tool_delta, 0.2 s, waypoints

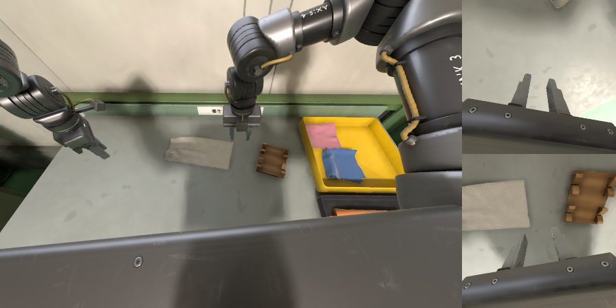R 32 429 342, 0 100 0, 100 0 0, 43. L -418 420 274, 0 100 0, 61 0 -79, 29. Base. Head -5 58. Camera 602, 0 85 53, 100 0 0

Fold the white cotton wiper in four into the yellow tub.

R502496509500500517500 L500500500 E500500
